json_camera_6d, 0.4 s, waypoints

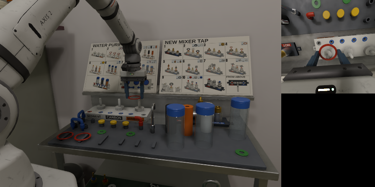R -28 11 864, 4 97 25, -97 -3 26, 60. Camera 343, -4 -97 -25
{"arm": {"position": [-0.028, 0.011, 0.864], "rotation": [-0.258, 0.254, -0.932, -0.965, -0.029, 0.259], "gripper": 0.060}}

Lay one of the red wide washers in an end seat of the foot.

{"arm": {"position": [-0.008, 0.025, 0.907], "rotation": [-0.257, 0.261, -0.931, -0.965, -0.028, 0.259], "gripper": 0.054}}
